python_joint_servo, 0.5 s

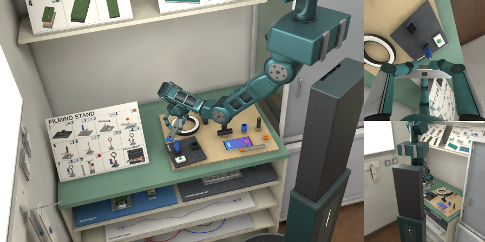R joints -13 33 66 -34 -103 -81, 561 66 169, 6 11 -99, 2 99 11, 31, tips 0 -22 150, 18 10 150, -25 14 152. Torso joints 830. Base. Camera -513 991 1375, 58 -51 -64, -71 -70 -7
arm.servo_j([-0.235, 0.583, 1.146, -0.599, -1.798, -1.411])
arm.gripper.move(0.031)
arm.move_thumb(0.000, -0.022, 0.150)
arm.move_index(0.018, 0.010, 0.150)
arm.move_middle(-0.025, 0.014, 0.152)
torso.move(0.830)
base.move(0.000, 0.000, 0.000)

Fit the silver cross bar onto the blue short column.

arm.servo_j([-0.281, 0.504, 1.250, -0.653, -1.637, -1.727])
arm.gripper.move(0.016)
arm.move_thumb(0.000, -0.017, 0.148)
arm.move_index(0.009, 0.005, 0.146)
arm.move_middle(-0.009, 0.005, 0.145)
